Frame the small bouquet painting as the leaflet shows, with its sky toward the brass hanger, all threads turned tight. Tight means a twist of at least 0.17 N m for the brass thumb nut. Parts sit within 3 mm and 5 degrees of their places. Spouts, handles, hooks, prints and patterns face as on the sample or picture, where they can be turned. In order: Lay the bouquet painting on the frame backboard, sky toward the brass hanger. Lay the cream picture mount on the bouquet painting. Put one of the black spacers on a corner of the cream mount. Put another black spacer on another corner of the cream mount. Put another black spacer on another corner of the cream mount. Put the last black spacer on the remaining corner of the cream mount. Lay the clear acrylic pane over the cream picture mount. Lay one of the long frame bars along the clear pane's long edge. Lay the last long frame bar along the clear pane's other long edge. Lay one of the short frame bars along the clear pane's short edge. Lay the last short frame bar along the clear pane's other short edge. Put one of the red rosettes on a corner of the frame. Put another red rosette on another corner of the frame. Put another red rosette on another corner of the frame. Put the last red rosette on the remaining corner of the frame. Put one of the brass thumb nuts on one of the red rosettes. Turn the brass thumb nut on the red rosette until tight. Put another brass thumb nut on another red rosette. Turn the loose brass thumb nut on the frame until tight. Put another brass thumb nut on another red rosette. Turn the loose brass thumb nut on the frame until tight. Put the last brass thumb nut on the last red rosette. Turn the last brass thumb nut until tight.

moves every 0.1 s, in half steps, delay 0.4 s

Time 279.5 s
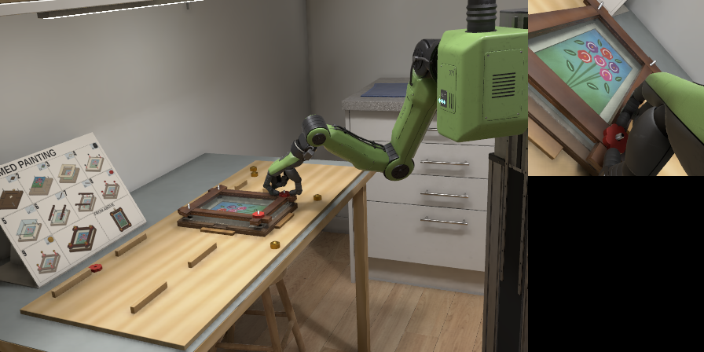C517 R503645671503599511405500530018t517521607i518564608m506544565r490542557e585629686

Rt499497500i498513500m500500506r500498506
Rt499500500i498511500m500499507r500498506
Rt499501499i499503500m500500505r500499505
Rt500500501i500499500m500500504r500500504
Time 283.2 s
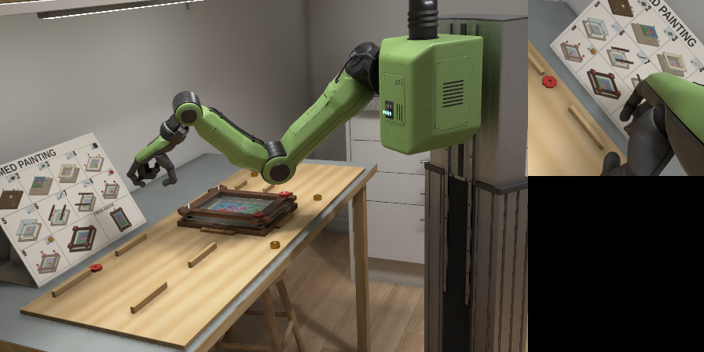C517 R417615611501600507400500510027t516518606i517576608m506543574r490540566e493610635

hold
R502498501
hold
hold
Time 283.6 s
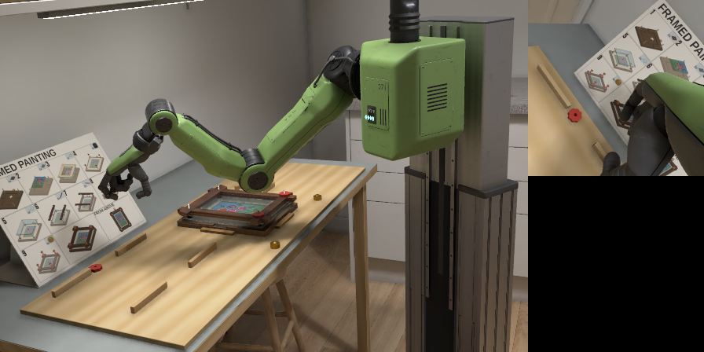C517 R410615600500600507400500505027t516518606i517576608m506543574r490540566e485610627

hold
hold
R479512495498500499500
R456530486498498499500
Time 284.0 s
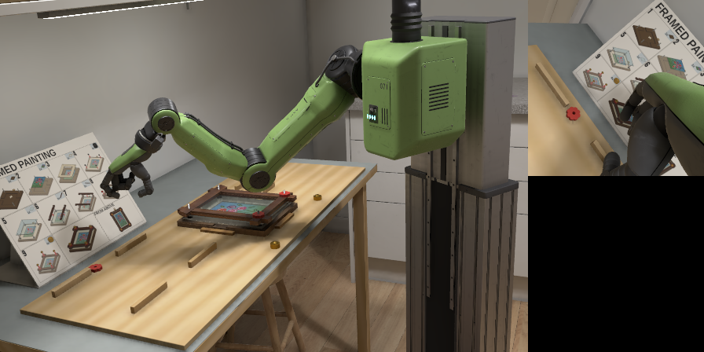C517 R410615600500600507400500505027t516518606i517576608m506543574r490540566e485610627

R437548480496498501500
R428558476494496500500
R430564475494496500500
R439570476493496502500
